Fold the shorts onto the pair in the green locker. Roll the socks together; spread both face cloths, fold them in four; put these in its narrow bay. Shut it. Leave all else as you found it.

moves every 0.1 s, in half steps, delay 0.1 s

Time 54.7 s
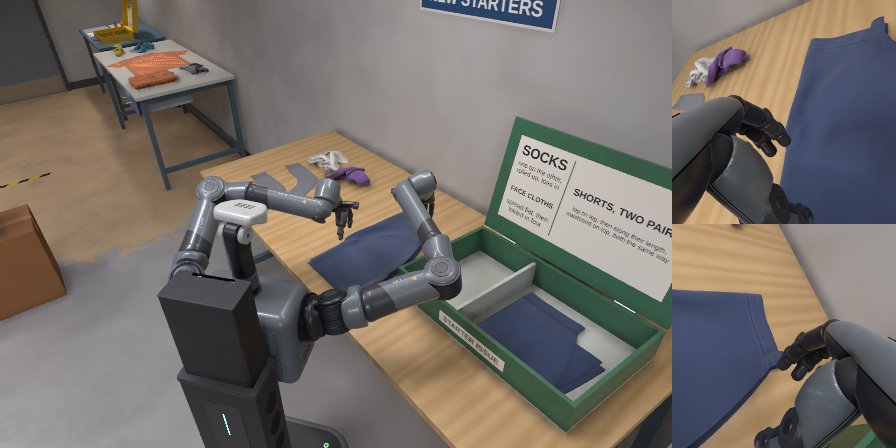C535 R559732584499600494533506594064t516507624i527587625m506587624r484587621e559705476 L496735581499600494468493405064t517493623i527413625m506413625r484413621e395684563

R466500479504528499500t500499500i500501500m500501500r500501500 L509504558503528497500t500501500i500499500m500499500r500499500
R459504477502528499500 L513504559503530497500
R454506473502528499500 L516506560503530497500
R451508473502530499500 L519510560503528497500
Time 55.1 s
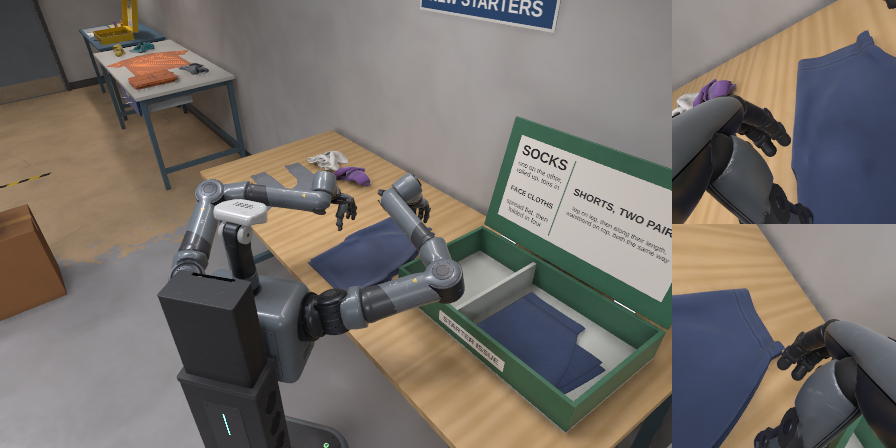C535 R551733579499600497552504585065t516506624i527588625m506588624r484588621e559704472 L498735594498600497448496415065t516494623i527413625m506412624r484412621e394690565

R450512472502530499500 L522512557503528497500t500501500i500499500r500499500e512526508
R451514473500530497500 L523516552503530497500e515522506
R455518475500530497500t500499500i500501500m500501500r500501500e499498511 L520518546503530497500m500499500
R462520480502528499500e499498514 L518520537503530497500
